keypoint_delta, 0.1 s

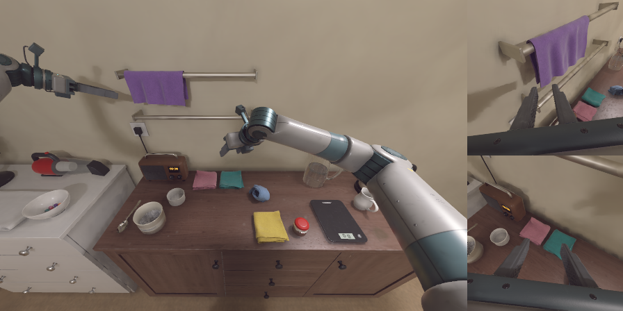R -13 365 545, -35 74 57, 90 9 44, 65. L -500 166 672, 62 42 66, 73 0 -68, 30. Base. Head 0 35. Camera 801, 0 58 82, 100 0 0

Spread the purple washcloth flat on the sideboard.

R472469521489485506485484515 L500500500 B500500500 E499500
